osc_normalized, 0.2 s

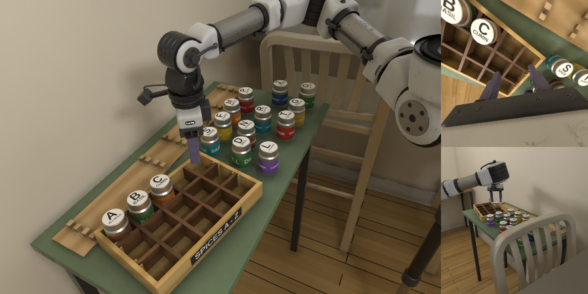R 669 133 130, 1 0 -100, 64 -77 1, 58. Base. Camera 297 578 585, 44 -65 -62, -86 -51 -7

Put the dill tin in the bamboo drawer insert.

[-0.106, -0.249, -0.002, -0.007, 0.001, 0.047, -0.06, 0.000, 0.000, 0.000]
